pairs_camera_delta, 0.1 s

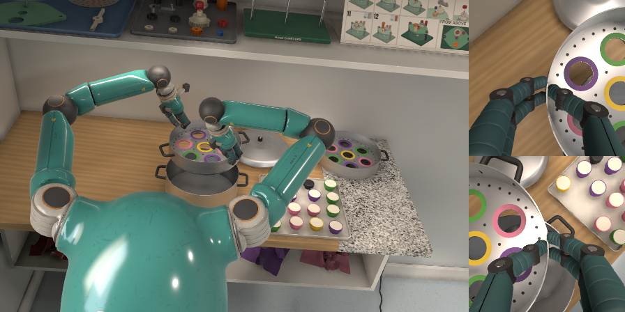R -12 3 1514, 21 55 81, 72 47 -51, 0, tips 0 -7 145, 12 6 147, -12 7 147. L -178 -108 1635, 20 55 81, 71 48 -51, 0, tips 0 8 145, 12 -6 146, -12 -5 146. Base. Camera 1097, 10 -79 -61

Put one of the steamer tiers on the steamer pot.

R: position x=-15 y=+4 z=-8 rotation rx=-0.5 ry=+4.3 rz=+3.4 thumb thumb_x=+0 thumb_y=+13 thumb_z=-6 index index_x=+0 index_y=-8 index_z=-4 middle middle_x=+0 middle_y=-11 middle_z=-5 | L: position x=+2 y=-4 z=+5 rotation rx=-0.3 ry=+4.6 rz=+3.0 grip=+1 thumb thumb_x=+0 thumb_y=-11 thumb_z=-6 index index_x=+0 index_y=+9 index_z=-4 middle middle_x=+0 middle_y=+6 middle_z=-2
